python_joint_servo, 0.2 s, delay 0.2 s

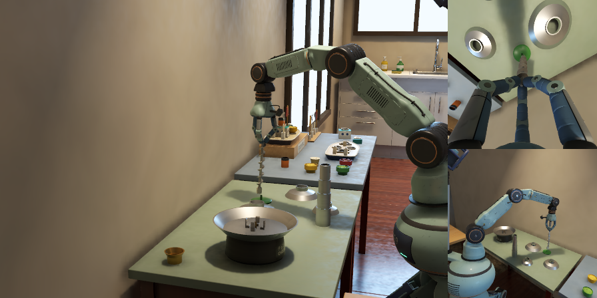R joints 46 37 61 8 75 -52, 421 -436 243, 0 1 -100, 100 7 0, 4, tips 0 -12 145, 8 5 144, -8 5 144. Torso joints 187. Base. Camera 657 1588 650, -4 -98 -21, -100 4 0
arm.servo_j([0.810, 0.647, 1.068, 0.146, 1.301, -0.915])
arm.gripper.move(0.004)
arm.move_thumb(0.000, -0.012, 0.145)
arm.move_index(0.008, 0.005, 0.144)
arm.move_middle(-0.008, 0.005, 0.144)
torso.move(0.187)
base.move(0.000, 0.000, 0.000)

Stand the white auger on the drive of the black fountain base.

arm.servo_j([0.746, 0.517, 1.169, 0.133, 1.325, -0.849])
arm.gripper.move(0.000)
arm.move_thumb(0.000, -0.007, 0.143)
arm.move_index(0.002, 0.001, 0.140)
arm.move_middle(-0.001, 0.001, 0.140)
